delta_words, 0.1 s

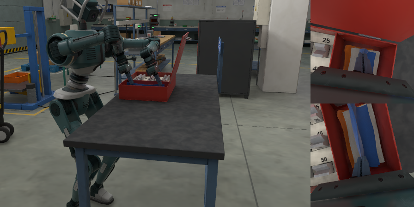R -147 409 1873, 39 92 -9, -20 -2 -98, 2. L 34 410 1840, 43 90 -9, -20 0 -98, 2. Base. Camera 503, 0 28 96, 100 -1 0

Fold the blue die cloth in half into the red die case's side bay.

R right 3 down 14 away 12 tipaway 1 tipleft 1 close 2 L right 3 down 13 away 12 tipleft 2 close 2
